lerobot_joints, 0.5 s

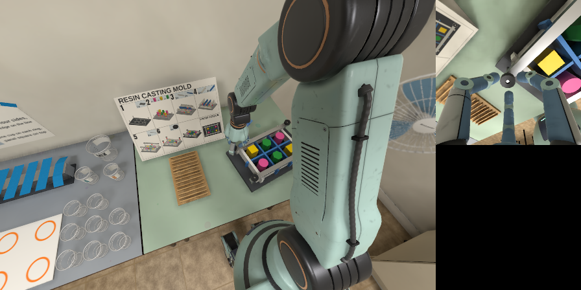R joints 2 21 122 1 29 156, 389 -13 897, 0 1 -100, -94 -35 0, 36, tips 0 -26 146, 23 12 147, -22 14 147. Torso joints 278. Base. Camera 39 187 1515, 51 -18 -84, -33 -94 0
{"j1.pos": 2.0, "j2.pos": 21.2, "j3.pos": 122.4, "j4.pos": 1.4, "j5.pos": 28.7, "j6.pos": 156.3, "grip.pos": 26, "thumb_x.pos": 0.0, "thumb_y.pos": -26.1, "thumb_z.pos": 146.1, "index_x.pos": 22.9, "index_y.pos": 12.3, "index_z.pos": 146.7, "middle_x.pos": -22.5, "middle_y.pos": 14.1, "middle_z.pos": 146.6, "t1.pos": 278.3, "forward.pos": 0.0, "left.pos": 0.0, "turn_left.pos": 0.0}

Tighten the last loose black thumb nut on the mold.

{"j1.pos": 7.5, "j2.pos": 18.6, "j3.pos": 119.6, "j4.pos": 2.5, "j5.pos": 34.3, "j6.pos": 115.2, "grip.pos": 28, "thumb_x.pos": 0.0, "thumb_y.pos": -27.2, "thumb_z.pos": 146.6, "index_x.pos": 23.6, "index_y.pos": 13.2, "index_z.pos": 146.8, "middle_x.pos": -24.6, "middle_y.pos": 14.0, "middle_z.pos": 146.7, "t1.pos": 278.3, "forward.pos": -0.1, "left.pos": 0.0, "turn_left.pos": 0.0}
